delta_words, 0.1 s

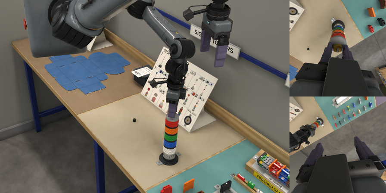R 221 515 1017, 0 100 0, 27 0 -96, 94. L 142 895 1240, 0 100 1, -26 0 -97, 33. Base. Camera 1160, 2 55 83, 100 -3 0

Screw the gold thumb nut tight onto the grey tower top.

R right 0 L right 0 cw 2 B500500500
